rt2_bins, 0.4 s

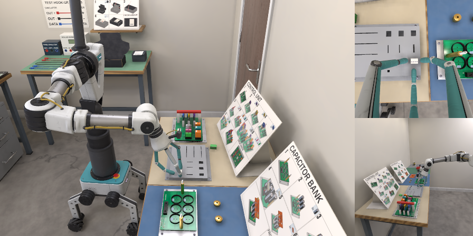R 547 -476 31, 38 1 -93, -43 -88 -18, 35, tips 0 -26 199, 24 14 199, -15 9 197. Base. Camera 651 -1330 799, -10 86 -51, 99 10 -2

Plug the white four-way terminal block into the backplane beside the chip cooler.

0 128 128 137 142 150 77 182 128 127 128 128 128 128 121 132 129 128 128 128
